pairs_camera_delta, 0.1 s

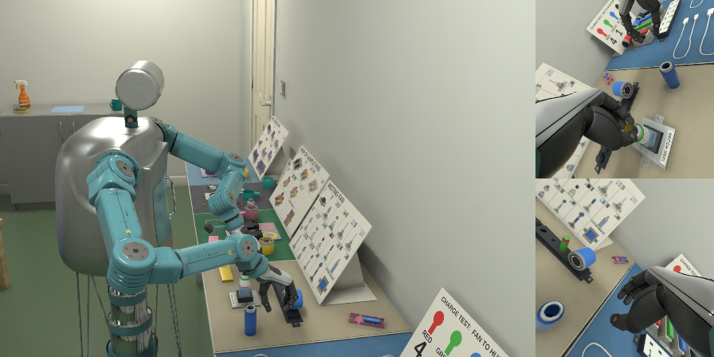R 24 342 1389, -2 94 33, 96 -7 26, 28, tips 16 25 124, 24 68 125, 6 68 125. L -68 281 1611, -11 92 37, -93 -22 28, 13, tips 15 -32 125, 24 -59 126, 7 -61 125. Base. Camera 920, 2 -94 -34

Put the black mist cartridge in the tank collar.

R: position x=+0 y=+0 z=+0 grip=+1 thumb thumb_x=+0 thumb_y=-1 thumb_z=+0 index index_x=+0 index_y=+0 index_z=+0 middle middle_x=+0 middle_y=+0 middle_z=+0 | L: position x=-2 y=+2 z=+2 rotation rx=-1.4 ry=+1.6 rz=-4.6 grip=-13 thumb thumb_x=+1 thumb_y=-8 thumb_z=-2 index index_x=-1 index_y=+5 index_z=-1 middle middle_x=+0 middle_y=+3 middle_z=-1
